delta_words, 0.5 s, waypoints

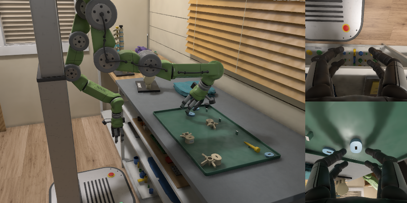R 192 531 1185, -36 88 31, -66 -1 -75, 45, tips 19 -31 147, 18 30 147, -18 30 146, -18 -30 146. L -208 841 1404, 0 100 0, -35 0 94, 59, tips 18 38 146, 18 -38 147, -18 -38 146, -18 38 147. Base. Camera 1320, 1 39 92, 100 -2 0

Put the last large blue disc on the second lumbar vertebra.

R down 14 tipaway 0 close 26t500510500i500493500m500491500r500508500 L right 0 open 1t500500500i500499500m500500500r500500500 B500500500
